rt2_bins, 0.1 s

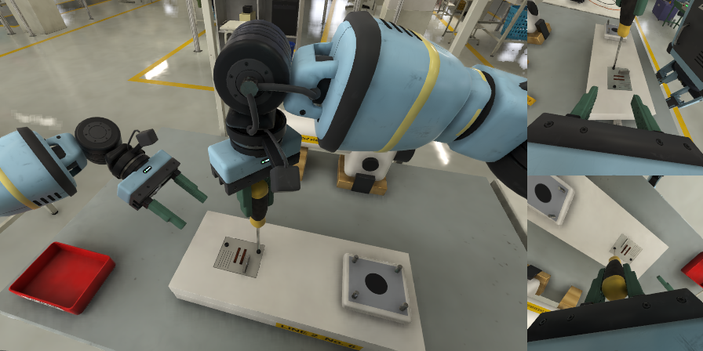R 407 43 225, 1 1 -100, -64 77 0, 29. L 447 182 138, -28 -80 -53, -95 32 1, 60. Base. Head 6 45. Camera 163 8 527, 71 7 -70, 10 -99 0

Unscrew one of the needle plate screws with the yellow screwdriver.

0 128 128 131 129 128 129 254 128 128 128 128 128 128 116 128 128 128 128 128
